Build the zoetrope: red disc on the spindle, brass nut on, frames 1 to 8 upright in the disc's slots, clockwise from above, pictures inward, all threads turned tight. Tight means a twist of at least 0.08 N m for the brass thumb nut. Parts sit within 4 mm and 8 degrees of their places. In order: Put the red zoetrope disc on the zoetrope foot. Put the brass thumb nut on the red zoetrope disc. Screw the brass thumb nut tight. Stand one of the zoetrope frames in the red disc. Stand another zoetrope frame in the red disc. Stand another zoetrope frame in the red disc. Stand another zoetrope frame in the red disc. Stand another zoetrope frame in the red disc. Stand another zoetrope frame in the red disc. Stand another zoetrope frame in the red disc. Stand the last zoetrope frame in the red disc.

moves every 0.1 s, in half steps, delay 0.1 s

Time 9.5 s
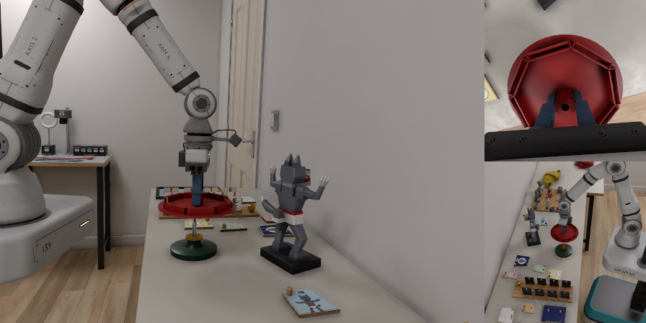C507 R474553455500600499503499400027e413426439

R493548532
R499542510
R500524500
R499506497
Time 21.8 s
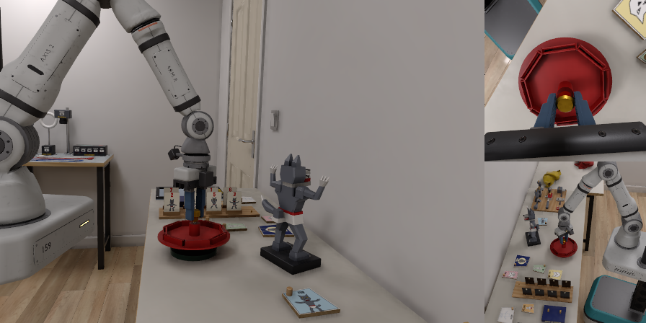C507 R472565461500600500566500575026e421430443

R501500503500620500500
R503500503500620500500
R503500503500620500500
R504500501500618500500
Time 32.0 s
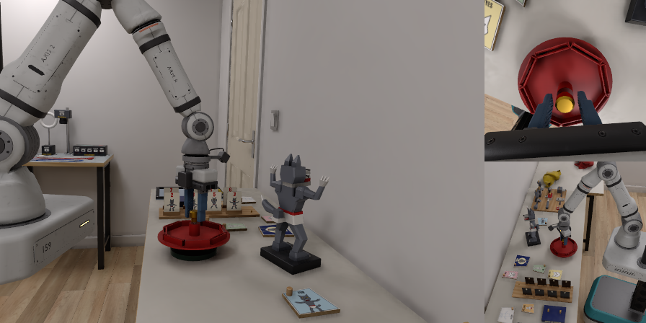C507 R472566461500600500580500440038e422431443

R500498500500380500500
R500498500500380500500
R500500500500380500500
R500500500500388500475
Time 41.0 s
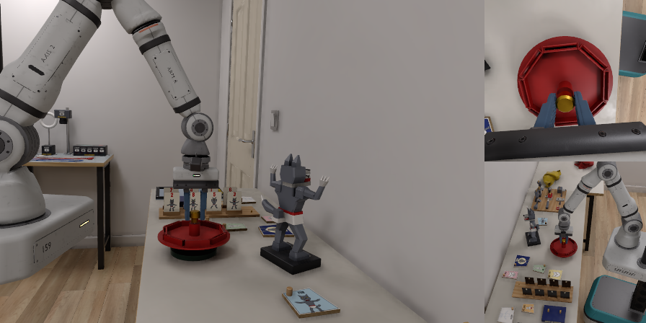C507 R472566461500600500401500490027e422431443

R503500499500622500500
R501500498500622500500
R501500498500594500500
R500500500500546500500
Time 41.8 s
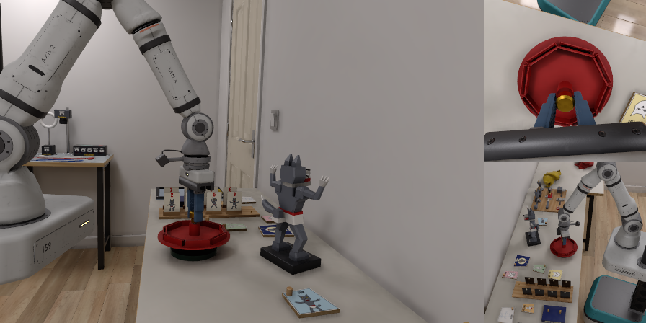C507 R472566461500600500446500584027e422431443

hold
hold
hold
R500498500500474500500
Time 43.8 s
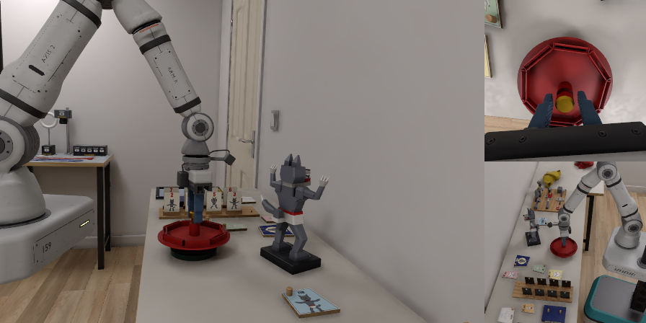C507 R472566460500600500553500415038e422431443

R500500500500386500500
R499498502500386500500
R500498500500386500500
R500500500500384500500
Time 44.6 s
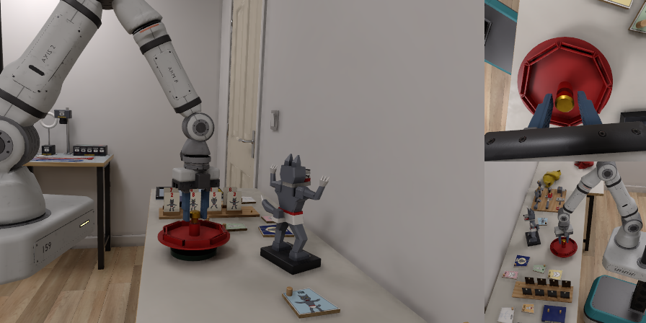C507 R472566461500600500577500564038e422431443

R500500500500456500500
hold
hold
hold
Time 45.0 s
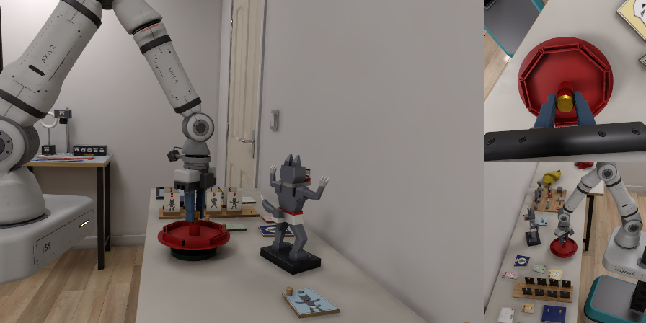C507 R472566460499600500554501584027e422431443

hold
R500500500501526498500
R500500500501568498500
R500500500500600500500
R502500501500610500500
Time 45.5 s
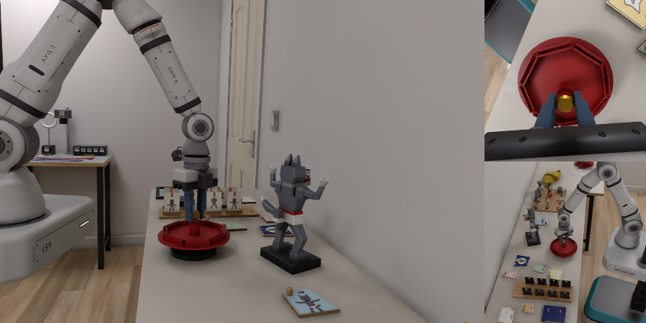C507 R472566460500600500572500569026e422431443

R502500501500610500500
R502500501500610500500
R502500501500610500500
R502500501500612500500
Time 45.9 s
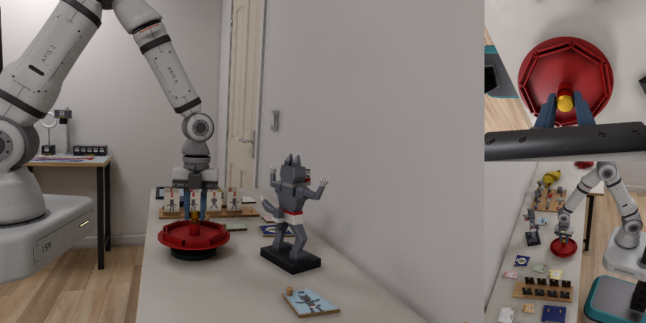C507 R472566460499600500600501494026e422431443

R502500501500612500500
R502500501500610500500
R502500501500610500500
R502500501500610500500
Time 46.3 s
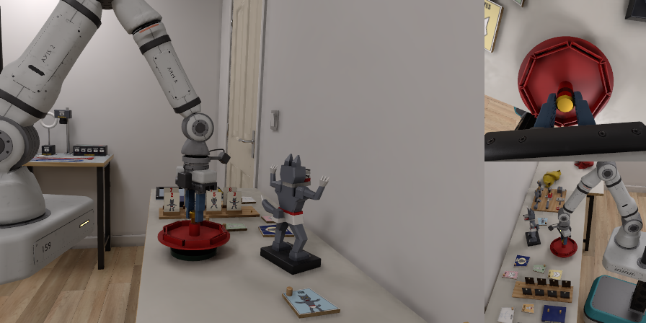C507 R472566460499600500563501423026e422431443

R502500501500610500500
R502500501500612500500
R502500501500612500500
R502500501500610500500
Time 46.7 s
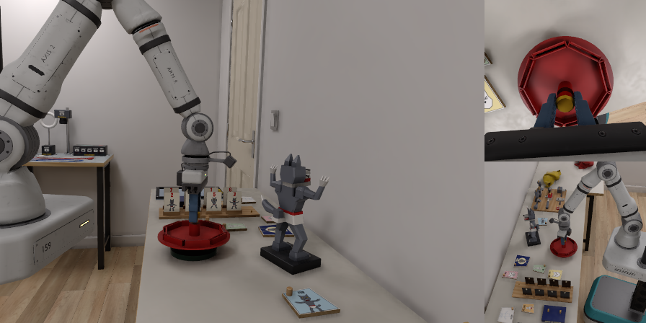C507 R472566461500600500486500401026e422431443

R503500499500610500500
R503500499500610500500
R503500499500612500500
R503500499500612500500
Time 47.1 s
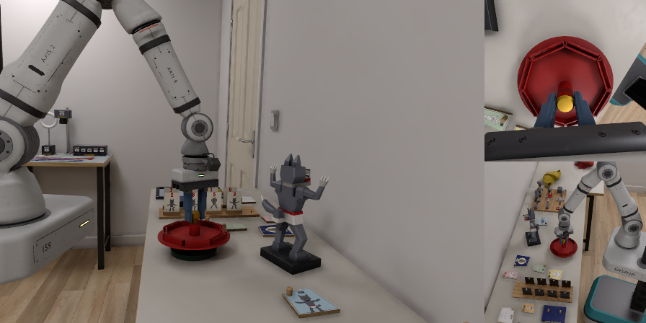C507 R472566461500600500418500443026e422431443

R503500499500586500500
R503500499500542500500
hold
hold
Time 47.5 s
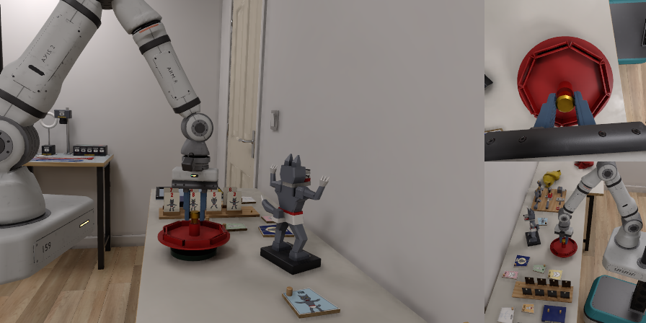C507 R472566461500600500400500500026e422431443

R503500499500514500500
R503500499500530500500
R503500499500538500500
R503500499500538500500
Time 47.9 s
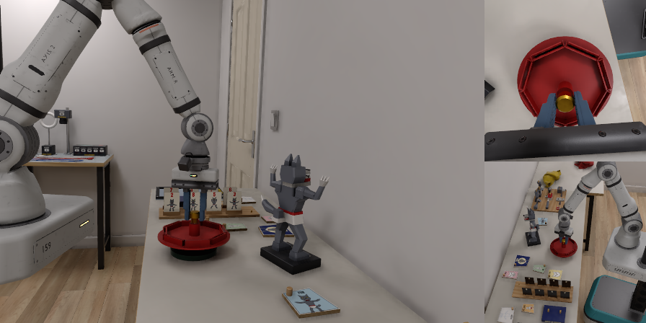C507 R472566461500600500401500511026e422431443

R501500498500538500500
R501500498500538500500
R501500498500538500500
R500500500500500500500
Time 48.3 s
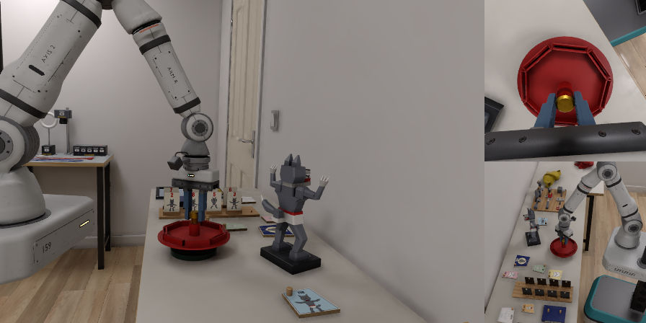C507 R472566461500600500408500538027e422431443

hold
hold
hold
hold
R500500500500498500511
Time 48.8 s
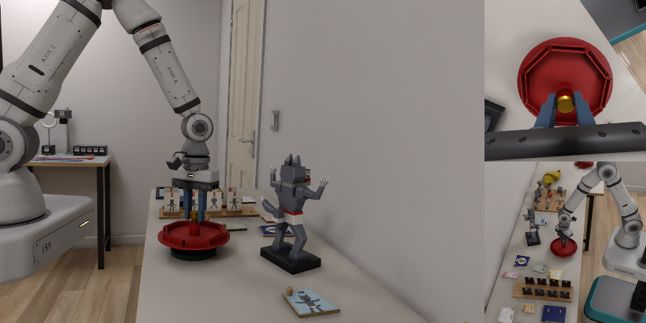C507 R472566460500600500408500539027e422431443

hold
hold
hold
hold
R500480500
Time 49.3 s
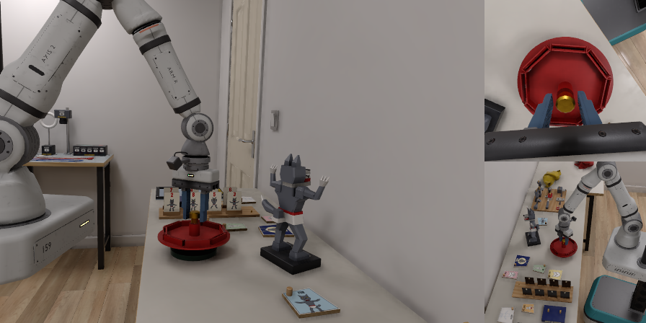C507 R472566460500600500408500538038e422431443

R500448500
R500432523500484500497
R499436557500460500500
R502458592500440500500
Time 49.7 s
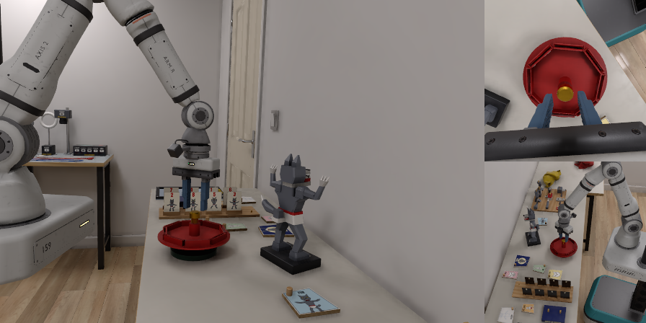C507 R472557462500600500406500534038e415427442

R502480615500428500496
R502496621500422500500
R503500620499420502500
R502500615499420502500
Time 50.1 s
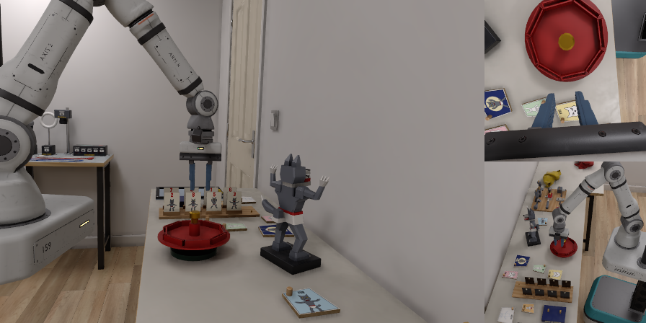C507 R473552485501600499401501484031e414429450

R503500613502420501496
R502500611502420501500
R502500611502420501500
R503500613502420501500
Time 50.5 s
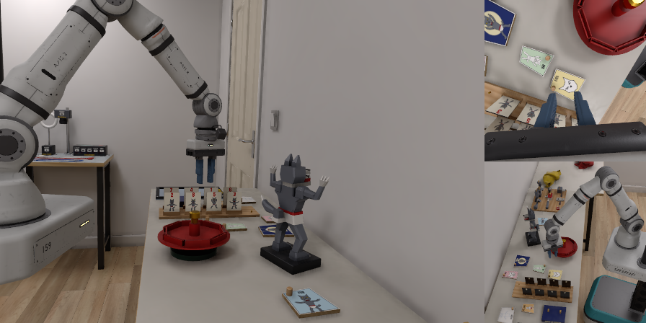C507 R473551509500600499428500431027e417434463

R502500615502420501496
R503498620500420500500
R503498626500422500500
R503508620502432501500
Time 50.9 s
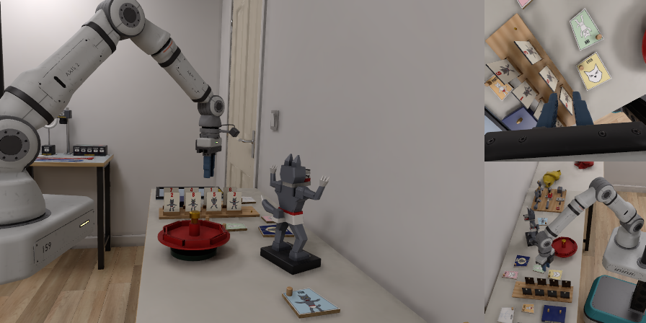C507 R474551538500600499488499401023e421446480

R501524606502444501500
R500540572503462499500
R501552532
R501542504
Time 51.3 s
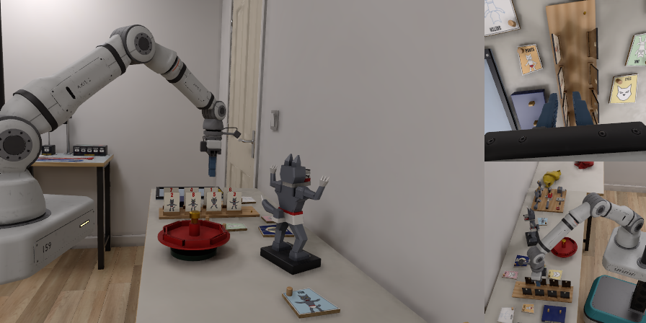C507 R474556557500600500522500403023e423456490

R501520498500500500500
hold
hold
hold
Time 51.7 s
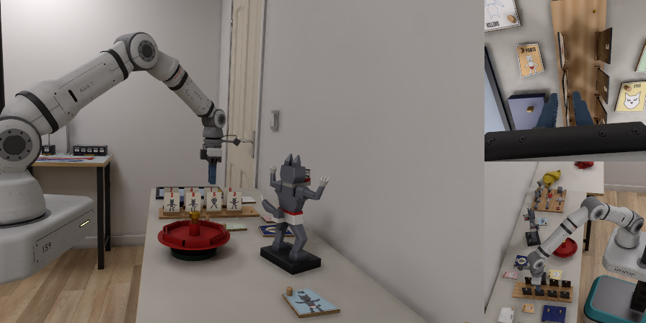C507 R474562558500600500524500403023e425459492

hold
R499524497
R498548495500502500500
R499552497
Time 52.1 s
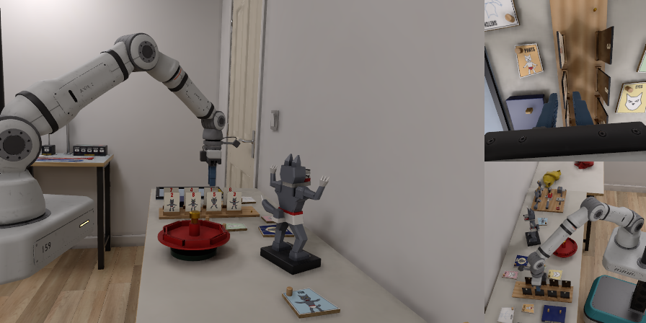C507 R474565557500600500524500403023e425459492

R500538500500500500477
R500520500
hold
hold
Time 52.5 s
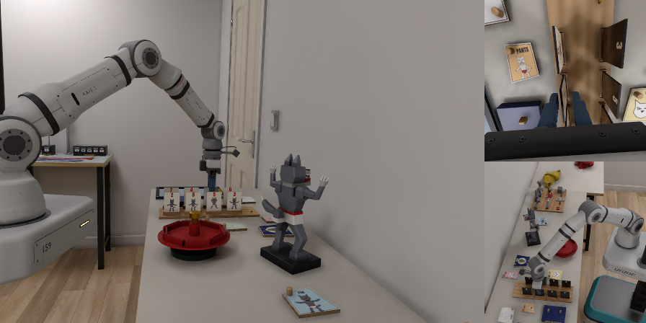C507 R474572557500600500523500403016e426463494

hold
hold
R500496500
R500482500
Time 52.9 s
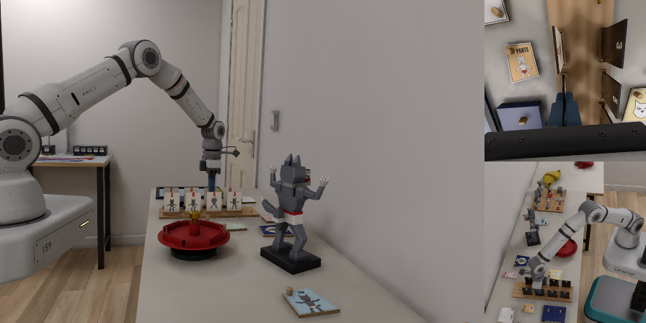C507 R474572557500600500523500403002e426463494

R498462499
R498428499
R498402493
R494404464500494500500
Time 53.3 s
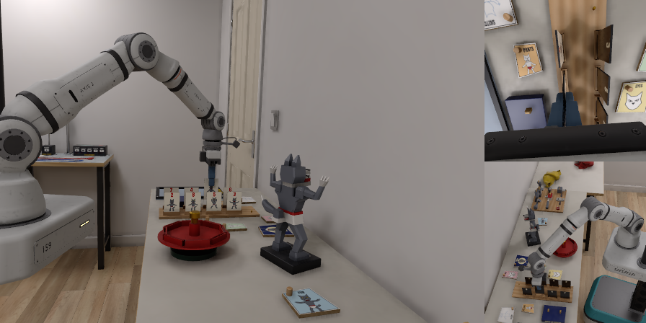C507 R474561557500600500523500403002e425459492

R487424428500486500500
R479452395500476500500
R475476377500470500500
R474490368499466502500
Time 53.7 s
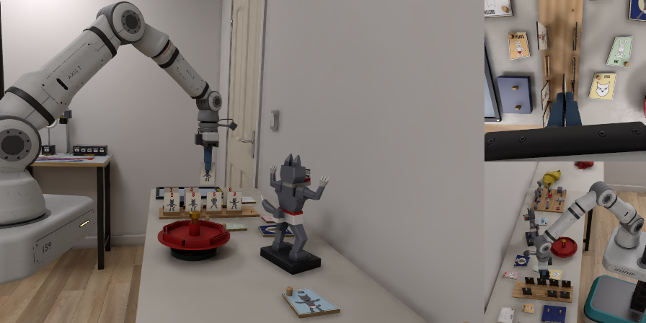C507 R470547540501600501536500407002e419444479

R474494368497462501500
R474496368498460499500
R474496368498460499500
R474496368497460501500
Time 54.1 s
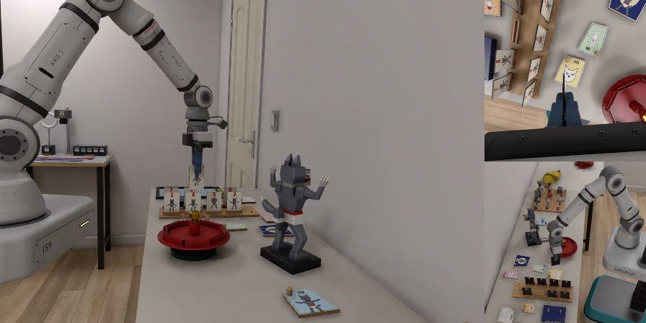C507 R465545511500600501560500420002e411431462

R474496368497462501500
R474496368498464499500
R477502373498468499500
R482524400498476499500
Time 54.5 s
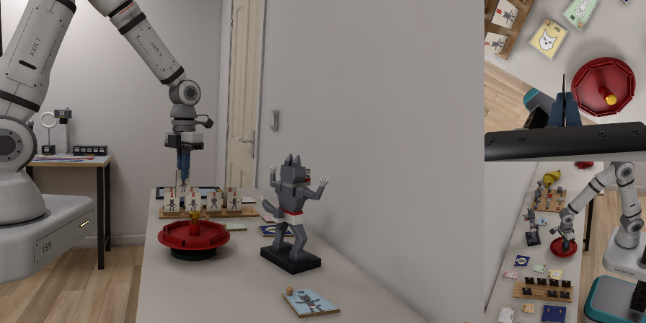C507 R459545480500600501582500442002e401422443

R490550433497484501500
R495558466
R500548489500498500500
R500526500
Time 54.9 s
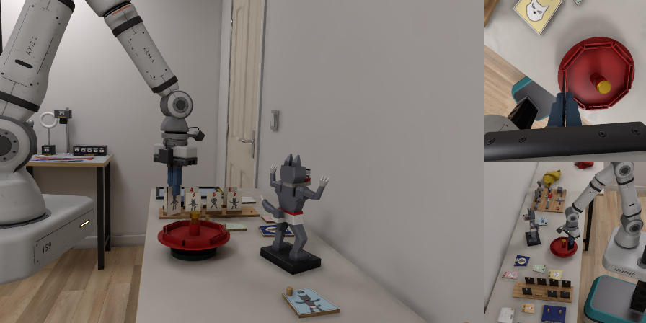C507 R457554470500600500586500448002e404423442

hold
R500500500
R500500500
hold
R498504499
R499508497500502500500
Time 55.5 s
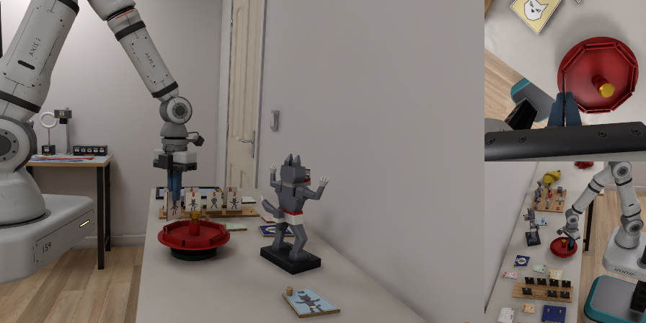C507 R457557471500600500586500448002e406424444

R499512497
R498512499
R498512499
R500510500
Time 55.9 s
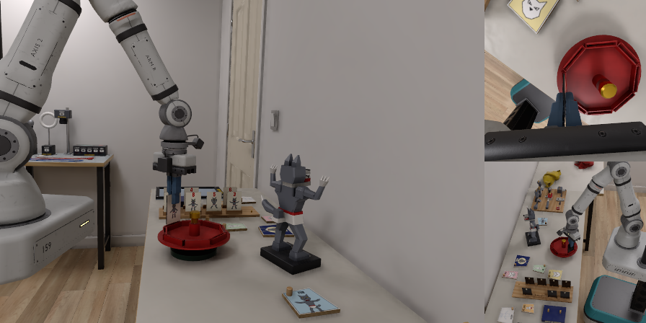C507 R457559470500600500585500447002e408425444

R500510500
R500510500
R500512500
R500512500
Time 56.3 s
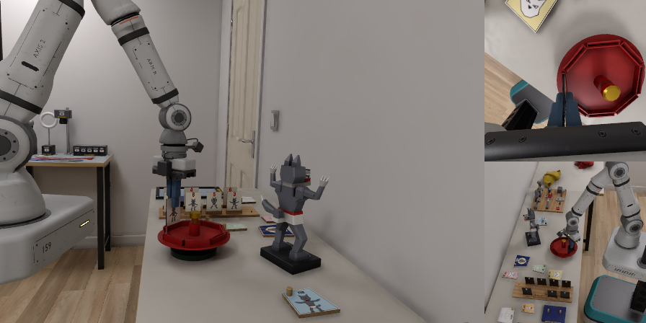C507 R457561470500600500585500447002e410426445

R500508500
hold
hold
R500500500500500500520
